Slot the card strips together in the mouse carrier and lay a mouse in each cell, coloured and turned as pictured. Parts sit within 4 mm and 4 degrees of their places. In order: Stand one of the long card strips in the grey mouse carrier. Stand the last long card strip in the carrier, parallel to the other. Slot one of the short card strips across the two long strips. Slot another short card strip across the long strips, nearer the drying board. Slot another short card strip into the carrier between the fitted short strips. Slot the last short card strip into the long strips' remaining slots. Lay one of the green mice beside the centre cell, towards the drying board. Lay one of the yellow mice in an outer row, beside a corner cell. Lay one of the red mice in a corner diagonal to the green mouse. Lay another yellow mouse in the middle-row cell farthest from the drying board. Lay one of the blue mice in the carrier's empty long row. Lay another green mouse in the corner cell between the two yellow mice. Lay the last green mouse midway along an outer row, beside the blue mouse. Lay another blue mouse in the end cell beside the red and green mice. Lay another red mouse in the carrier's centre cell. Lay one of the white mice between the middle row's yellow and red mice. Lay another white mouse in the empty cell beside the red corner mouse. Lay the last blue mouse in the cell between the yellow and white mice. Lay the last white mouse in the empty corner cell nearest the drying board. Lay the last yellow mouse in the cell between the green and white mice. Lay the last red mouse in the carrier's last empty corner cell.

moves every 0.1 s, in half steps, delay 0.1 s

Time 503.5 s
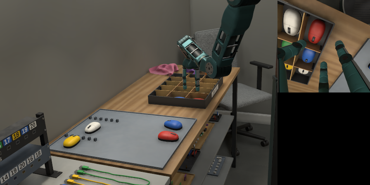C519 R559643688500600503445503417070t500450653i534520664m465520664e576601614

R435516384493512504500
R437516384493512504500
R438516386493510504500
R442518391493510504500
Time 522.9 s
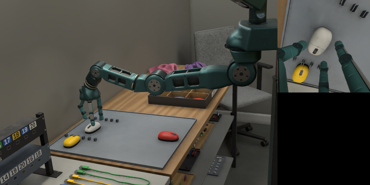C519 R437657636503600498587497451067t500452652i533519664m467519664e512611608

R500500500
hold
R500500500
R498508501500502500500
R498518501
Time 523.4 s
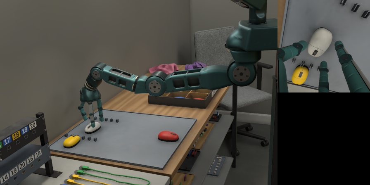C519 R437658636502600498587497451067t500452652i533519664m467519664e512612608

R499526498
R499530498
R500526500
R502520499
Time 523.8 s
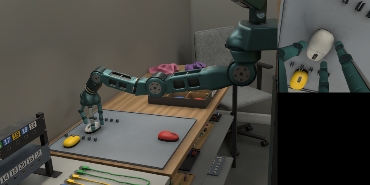C519 R437663636502600498587497450067t500452652i533519664m467519664e513613608

R508512498499502496500
R511504494498502494500
R512500492496500493500
R515502493495500491500
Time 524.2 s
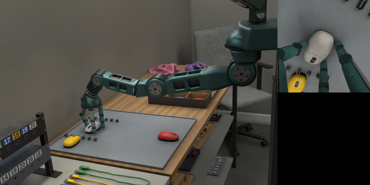C519 R438666636505600497586495450067t500451652i533519664m467519664e513614608

R510500497t500501501
Rt500502501
hold
Rt500501500
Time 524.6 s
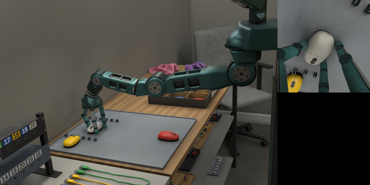C519 R440666635508600495586490450066t500452653i533519664m467519664e512613608

Rt500499499
hold
R502500499
R504500501500498500500
R505502503
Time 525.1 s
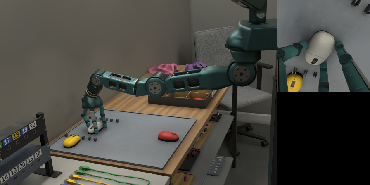C519 R440666635508600495586490450066t500452652i533519664m467519664e513613608

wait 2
Rt500501501
hold
Rt500515500
Rt500507504
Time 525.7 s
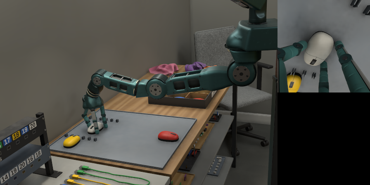C519 R440667635508600495586490450067t500452653i533519664m467519664e513615608

Rt500508504
Rt500508503
R502500499t500509503
R502502499t500509502m502499500
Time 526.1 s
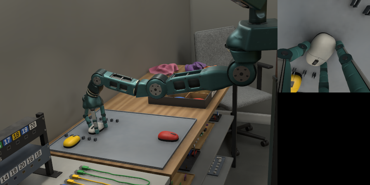C519 R440666635508600496586491450063t500459657i534519664m466519664e513615608

Rt500513500i499500500m503499500
Rt500513499i498500500m504499500
Ri497499500m505498500
hold
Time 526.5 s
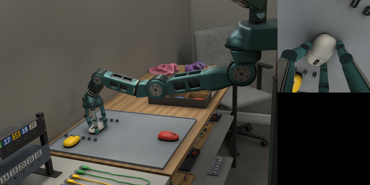C519 R440666635508600496586491450063t500462660i535520664m465520664e513615608

hold
R502498499
R502488499
R502474499
R500460500
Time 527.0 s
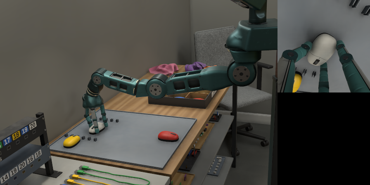C519 R441665635508600495586490450063t500462660i535520664m465520664e513615608

R500458500
R502462499
R500476500
hold
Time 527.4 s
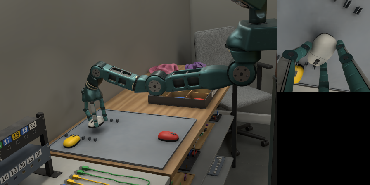C519 R441657635508600495586491451063t500462660i535520664m465520664e512611608

hold
R500488500
R503476501
R514474517502508499500
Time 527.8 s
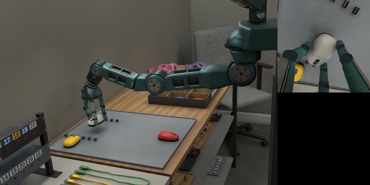C519 R441655635509600495586490451063t500462660i535520664m465520664e512610608

R526480534503518497500
R539486550503526497500
R550488564503532497500
R563492576505538496500
